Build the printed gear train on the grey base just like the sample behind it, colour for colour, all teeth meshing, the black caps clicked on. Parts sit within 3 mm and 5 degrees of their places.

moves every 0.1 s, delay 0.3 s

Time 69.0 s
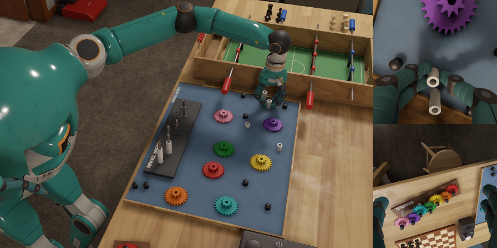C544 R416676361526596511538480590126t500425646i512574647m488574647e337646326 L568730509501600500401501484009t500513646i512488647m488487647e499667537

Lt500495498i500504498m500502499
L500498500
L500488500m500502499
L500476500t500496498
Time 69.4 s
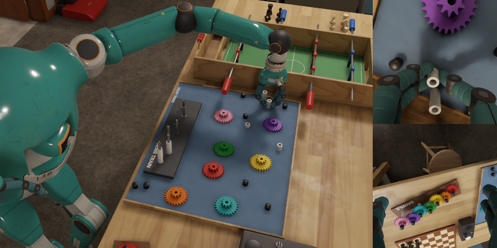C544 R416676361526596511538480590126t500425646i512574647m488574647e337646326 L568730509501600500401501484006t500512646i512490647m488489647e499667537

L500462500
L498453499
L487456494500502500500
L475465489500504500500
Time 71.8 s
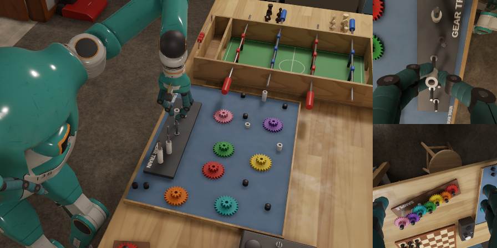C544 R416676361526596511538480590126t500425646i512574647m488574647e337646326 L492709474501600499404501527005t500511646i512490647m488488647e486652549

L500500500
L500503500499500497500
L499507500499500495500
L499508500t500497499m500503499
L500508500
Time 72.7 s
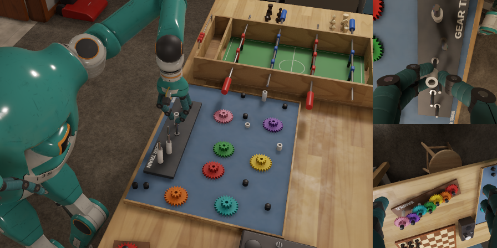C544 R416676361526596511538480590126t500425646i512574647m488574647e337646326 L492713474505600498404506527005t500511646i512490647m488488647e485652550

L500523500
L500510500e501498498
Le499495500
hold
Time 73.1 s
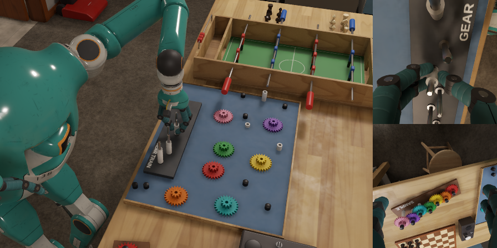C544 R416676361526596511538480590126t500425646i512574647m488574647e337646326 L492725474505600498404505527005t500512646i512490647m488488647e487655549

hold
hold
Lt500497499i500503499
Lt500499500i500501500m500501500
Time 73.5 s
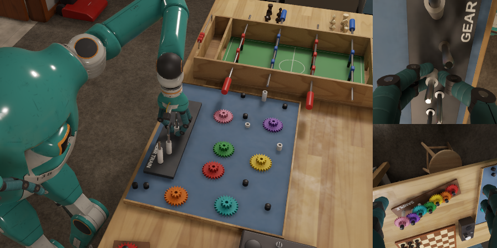C544 R416676361526596511538480590126t500425646i512574647m488574647e337646326 L492726474505600498404506527005t500512646i512490647m488488647e487654549

Lt500501500i500499500m500499500
Lt500502500i500498500m500498500
Lt500504500i500496500m500496500
Lt500505500i500495500m500495500
Li500495500
Lm500499500
hold
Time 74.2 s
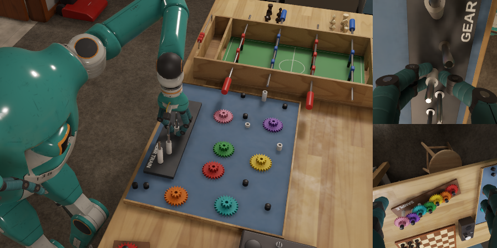C544 R416676361526596511538480590126t500425646i512574647m488574647e337646326 L492726474505600498404505527010t500514646i512488647m488486647e487654549

Li500500499
L500498500t500501499i500499499m500499500
L500489500
L501476500
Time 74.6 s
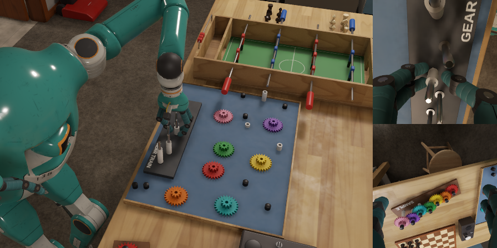C544 R416676361526596511538480590126t500425646i512574647m488574647e337646326 L492726474505600498404505527017t500518646i512483647m488483647e487654549

L503463500
L508456499
L526468496500499500500
L543486493500498501500
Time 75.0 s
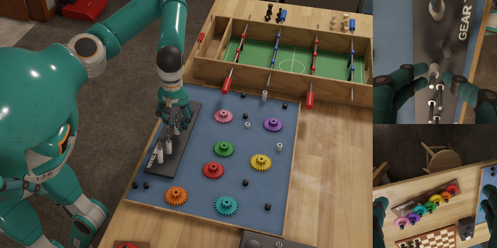C544 R416676361526596511538480590126t500425646i512574647m488574647e337646326 L492718474505600498404506527019t500519645i512483646m488482647e486653550

L552500492
L554506491501499501500
L552509492501498501500
L552510492
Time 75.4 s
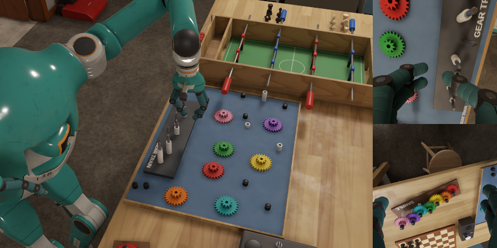C544 R416676361526596511538480590126t500425646i512574647m488574647e337646326 L506707472504600497403505525019t500519645i512483646m488482647e488652548

L553511492500498499500
L553512491500498500500
L553513492501498500500
L553513492
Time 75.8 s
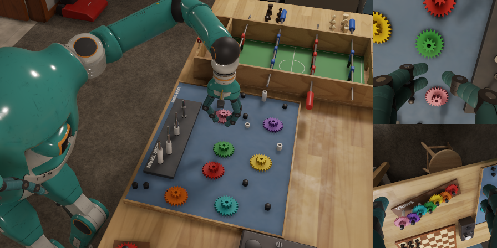C544 R416676361526596511538480590126t500425646i512574647m488574647e337646326 L529711468502600498403503523019t500519645i512482646m488482647e496658539

L552514491500499499500
L550515491500498500500e514509460
L541514493
L529511495
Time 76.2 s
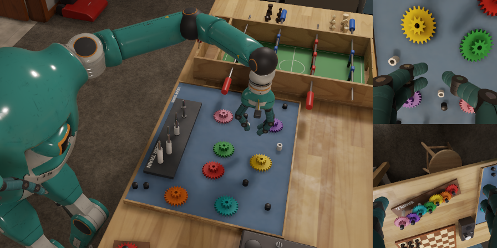C544 R416676361526596511538480590126t500425646i512574647m488574647e337646326 L552716464501600499402501520019t500519645i512482646m488482647e504665525

L518509498
L510507499
L504504499
hold
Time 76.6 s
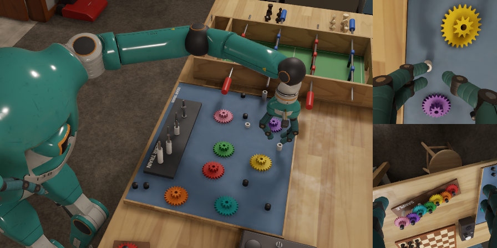C544 R416676361526596511538480590126t500425646i512574647m488574647e337646326 L567722461500600499402500519019t500519645i512482646m488482647e509669510

hold
L501507500500499500500
L501514500
L500515500
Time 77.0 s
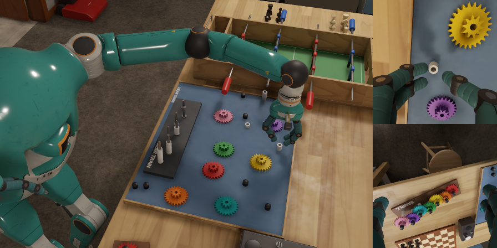C544 R416676361526596511538480590126t500425646i512574647m488574647e337646326 L569723461501600499402501519019t500519645i512482646m488482647e509670507

L500511500
L500508500
L500505499
hold
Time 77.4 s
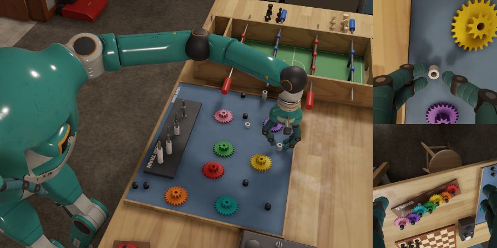C544 R416676361526596511538480590126t500425646i512574647m488574647e337646326 L569728461501600499402501518019t500519645i512482646m488482647e509672507

hold
L500500500t500497500i500504500m500505500
Lt500496500i500505500m500506500
hold
Lt500496500i500505500m500506499
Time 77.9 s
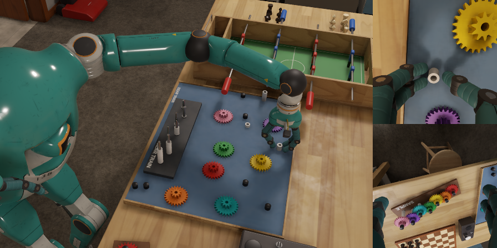C544 R416676361526596511538480590126t500425646i512574647m488574647e337646326 L569730461501600499402501518019t500519645i512482646m488482647e509673507

Lt500496500i500505500m500506499
Lt500496500i500505500m500505500
Lt500501500i500505500m500499500
Lt500498499i500502499m500502499
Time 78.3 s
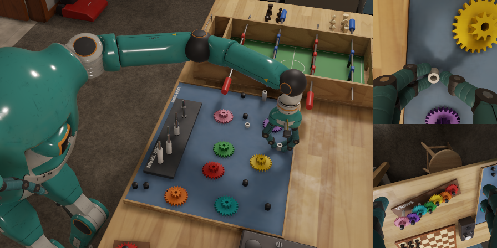C544 R416676361526596511538480590126t500425646i512574647m488574647e337646326 L569730461501600499402501518010t500515645i512487647m488488647e509673507

L499499501t500497498
L494491502t500495499m500503499
L487483504i500502499
L472480508500501500500
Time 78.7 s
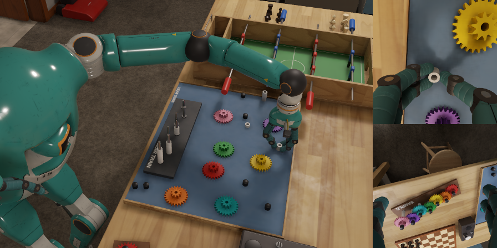C544 R416676361526596511538480590126t500425646i512574647m488574647e337646326 L569730461501600499402501518007t500514645i512490647m488490647e509673508

L458482513500502500500i500503499
L451485515
L449487515500502501500
L449488515
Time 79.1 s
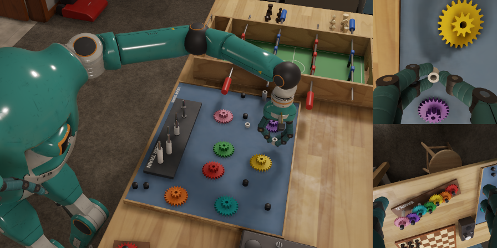C544 R416676361526596511538480590126t500425646i512574647m488574647e337646326 L563724463501600499402501519006t500513646i512490647m488490647e508670515

L449488515500502501500
L448489515
L449490515500501502500
L449491515500502502500
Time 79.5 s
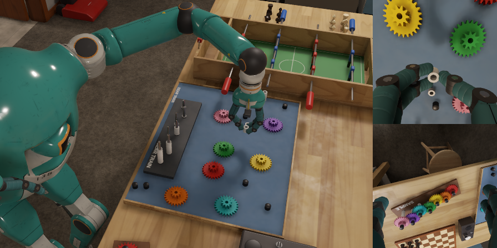C544 R416676361526596511538479590126t500425646i512574647m488574647e337646326 L541718470502600499402502521006t500513646i512490647m488490647e500663534

L448492516500502501500
L448492515500502501500
L450493514
L459497512500501501500
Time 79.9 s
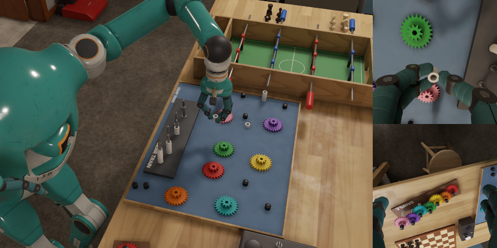C544 R416676361526596511538479590126t500425646i512574647m488574647e337646326 L518713477502600499403502524006t500513646i512490647m488490647e489655547

L470500509
L481501505
L490502503500501501500
L496501501
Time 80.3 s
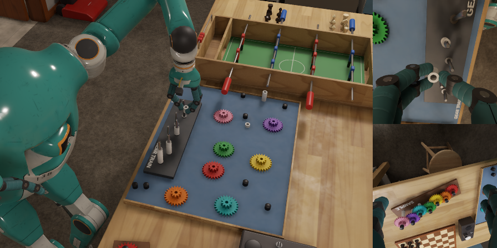C544 R416676361526596511538480590126t500425646i512574647m488574647e337646326 L497710483502600499404502527006t500513646i512490647m488490647e477647556

L499500500500500501500
hold
hold
L501504501499500501500
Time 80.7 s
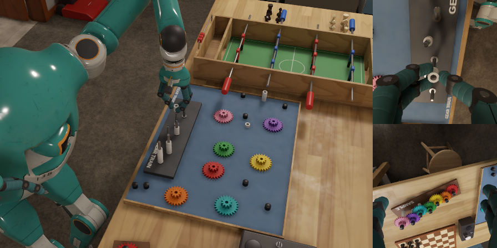C544 R416676361526596511538480590126t500425646i512574647m488574647e337646326 L492711485501600499404501527006t500513646i512490647m488490647e473645558

L501507501
L500507501
L500508500
L500513500
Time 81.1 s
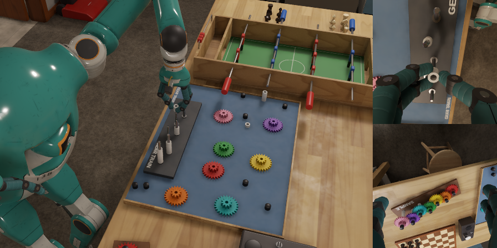C544 R416676361526596511538480590126t500425646i512574647m488574647e337646326 L492712485500600499404500527006t500513646i512490647m488490647e473645558

L500519500
L500523500
L500523500
L500516500
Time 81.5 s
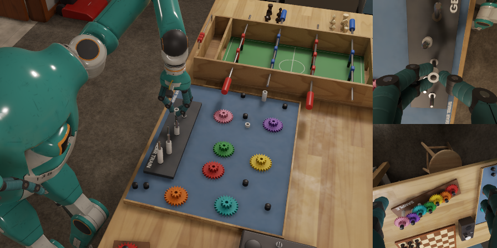C544 R416676361526596511538480590126t500425646i512574647m488574647e337646326 L492716485500600499404500527006t500513646i512490647m488490647e473645557

L500508500
L500503500
hold
hold
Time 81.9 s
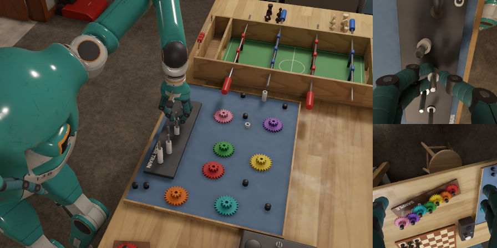C544 R416676361526596511538480590126t500425646i512574647m488574647e337646326 L492725485500600499404500527006t500513646i512490647m488490647e476647556

Lt500498499i500501499m500501499
Lt500499500i500501500m500501500
Lt500502500i500498500m500498500
Lt500503500i500497500m500497500
Lt500504500i500496500m500496500
Lt500504500i500495500m500495500
Lt500502500
Lm500497500
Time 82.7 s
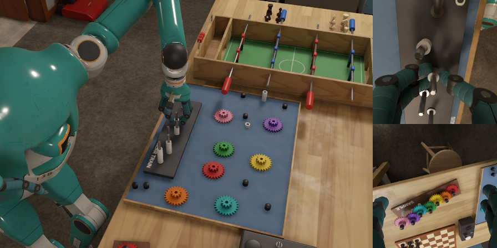C544 R416676361526596511538480590126t500425646i512574647m488574647e337646326 L492726485500600499404500527009t500514646i512488647m488489647e476647556

hold
hold
L500494500t500501500i500499500m500499500
L500483500m500499500
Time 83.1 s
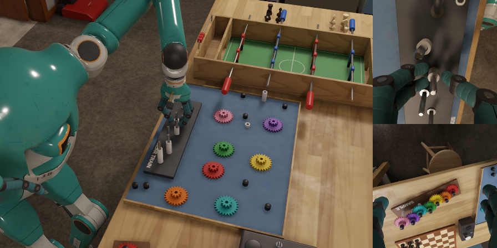C544 R416676361526596511538480590126t500425646i512574647m488574647e337646326 L492726485500600499404500527017t500518646i512483647m488484647e476647556

L504470500e494498504
L510460500
L523467500500501501500
L540486501500502501500
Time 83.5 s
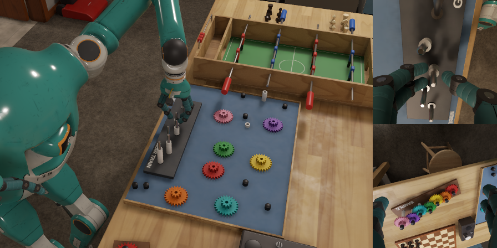C544 R416675361526596511538480590126t500425646i512574647m488574647e337646326 L493718485500600499404500527019t500518646i512483647m488483647e474646557

L551502502500502500500
L554511502501502499500
L552514502501502499500
L552516501500502499500
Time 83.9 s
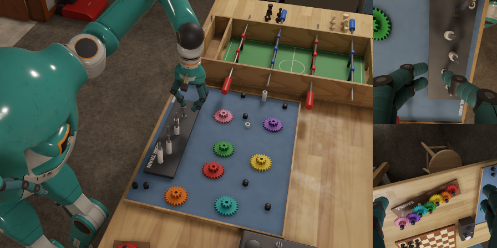C544 R416676361526596511538480590126t500425646i512574647m488574647e337646326 L508710485499600498404500529019t500518646i512482647m488483647e478648555

L552517501500502499500
L551519502501503499500
L544519502
L534517501500501498500e513510486
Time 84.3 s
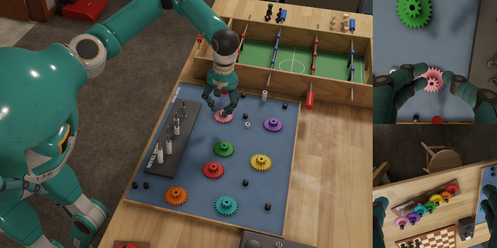C544 R416676361526596511538480590126t500425646i512574647m488574647e337646326 L529716486499600498405500532019t500519646i512482647m488483647e486654550

L522513500500501498500
L513509500
L506506501
hold
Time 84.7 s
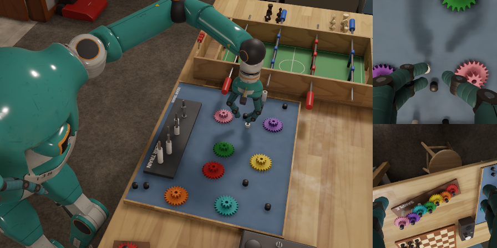C544 R416675361526596511538480590126t500425646i512574647m488574647e337646326 L546724486500600499406500534019t500518646i512482647m488483647e494661542

hold
L500500499
hold
L500503500
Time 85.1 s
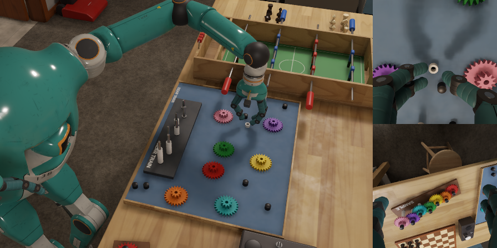C544 R416676361526596511538480590126t500425646i512574647m488574647e337646326 L548726486500600499406501535019t500519646i512482647m488483647e496662541

L500508500
L500511500
L500511500
L500508500
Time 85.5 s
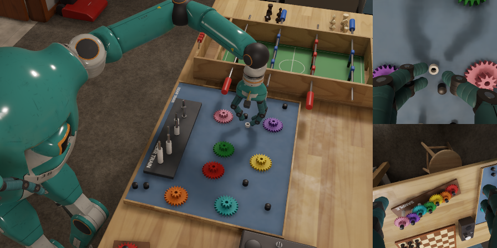C544 R416676361526596511538480590126t500425646i512574647m488574647e337646326 L548727486501600499406501535019t500518646i512482647m488483647e496662541

L500505500
L500503500
hold
hold
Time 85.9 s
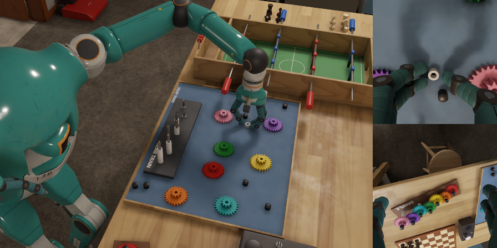C544 R416676361526596511538480590126t500425646i512574647m488574647e337646326 L548731486501600499406501535019t500519646i512482647m488483647e496664540

Lt500495500i500506500m500505500
hold
Lt500494500m500505500
Lt500493500i500506500m500505500
Lt500493499i500506500m500505500
Lt500493499i500506500m500505500
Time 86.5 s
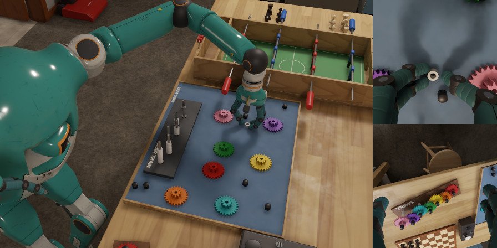C544 R416676361526596511538480590126t500425646i512574647m488574647e337646326 L548731486501600499406501535014t500517646i512486647m488486647e496664540

Lt500497499i500503500m500506500
Lt500495498i500503499m500502499
L499498500
L495489501i500502498
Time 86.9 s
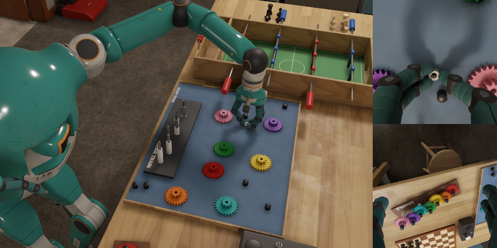C544 R416676361526596511538480590126t500425646i512574647m488574647e337646326 L548731486500600499406501535006t500514647i512491647m488490647e496664540

L484480503
L468478504500499500500
L457480506500498500500
L453482507500497500500
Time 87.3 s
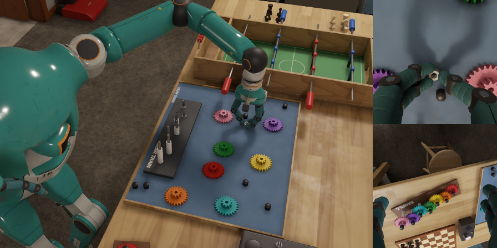C544 R416676361526596511538480590126t500425646i512574647m488574647e337646326 L547729486500600499406501535005t500513646i512491647m488490647e495663541

L452484507
L452486507500498501500
L452488507500497501500
L451490507
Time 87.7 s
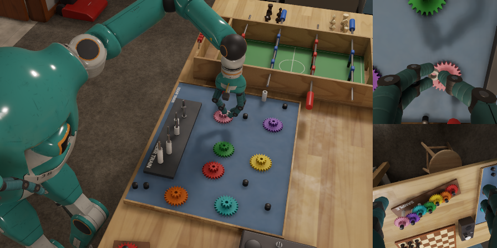C544 R416675361526596511538480590126t500425646i512574647m488574647e337646326 L528719489502600499405502532005t500513646i512491647m488490647e483652552

L457493506500498501500e473487513
L468498504
L479502502500499502500
L487504502
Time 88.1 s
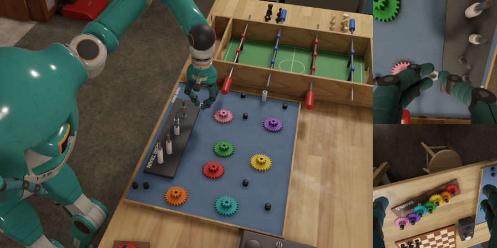C544 R416676361526596511538480590126t500425646i512574647m488574647e337646326 L509714492502600499404502529005t500513646i512491647m488490647e473645558

L494503501
L498501500
hold
L500500500
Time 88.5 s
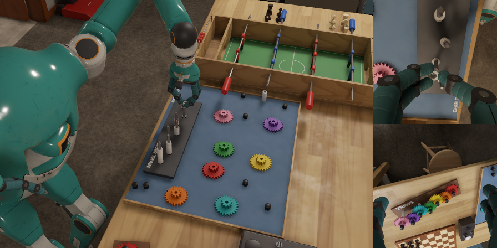C544 R416676361526596511538480590126t500425646i512574647m488574647e337646326 L498714494501600500404501528005t500513646i512491647m488490647e466642561

hold
L500502500501500499500m500503498
L500504500503500498500
L501506500504500498500
L501507500
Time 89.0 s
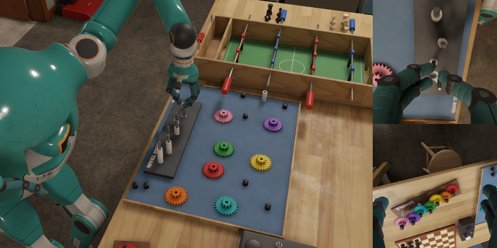C544 R416676361526596511538480590126t500425646i512574647m488574647e337646326 L498714494500600500404500528005t500513646i512491647m488490647e466642561

L500511500
L500516500
L500518500
L500518500
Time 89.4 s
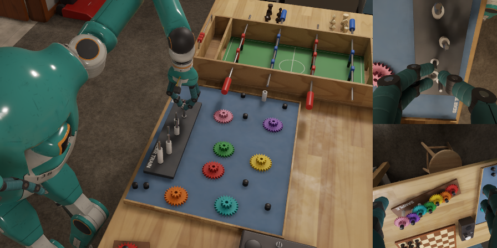C544 R416676361526596511538480590126t500425646i512574647m488574647e337646326 L498717494503600504404501528005t500513646i512491647m488490646e469643560

L500514501
L500508500
L500504500
hold
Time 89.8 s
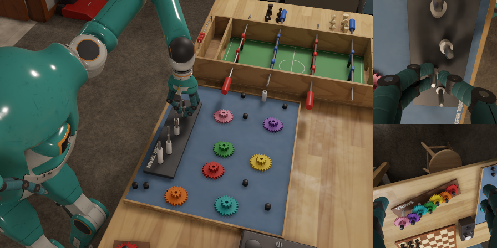C544 R416676361526596511538480590126t500425646i512574647m488574647e337646326 L498725494502600504404501528005t500513646i512491647m488491646e471644559

hold
Lt500497499m500501500
Lt500499500i500501500
Lt500501500i500499500m500499500
Lt500502500i500498500m500498500
Lt500503500i500496500m500496500
Lt500504500i500495500m500495500
Lt500504499i500494500m500495500
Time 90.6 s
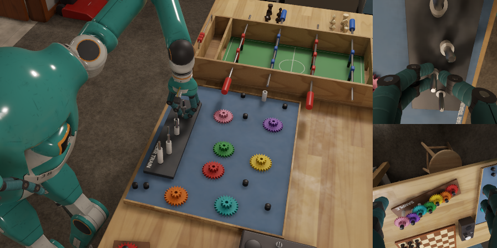C544 R416676361526596511538480590126t500425646i512574647m488574647e337646326 L498726494503600504404502528007t500514646i512490647m488490646e472644558

Lt500502499
L500500500m500498501
Li500499500
L500498500t500504500i500496500m500495501
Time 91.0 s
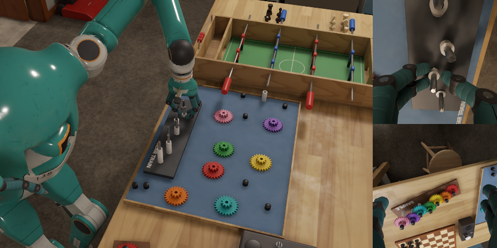C544 R416676361526596511538480590126t500425646i512574647m488574647e337646326 L498727494502600504404501528016t500518646i512485647m488485646e472644558

L501488501500498500500t500511500i500489500m500489500
L504477501500494500500t500510500
L511470504499483501500
L519470507498472502500
L523477508497467501500
